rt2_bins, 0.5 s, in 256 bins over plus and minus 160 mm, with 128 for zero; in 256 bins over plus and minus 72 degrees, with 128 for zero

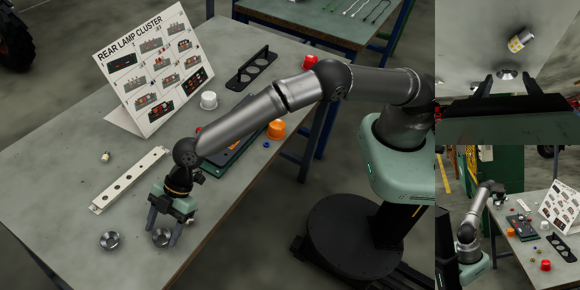R 733 409 28, 29 49 -82, -86 51 0, 66. Base. Camera 566 834 810, 5 -69 -73, -100 -7 1

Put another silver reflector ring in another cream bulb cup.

0 128 128 122 128 128 128 101 128 128 128
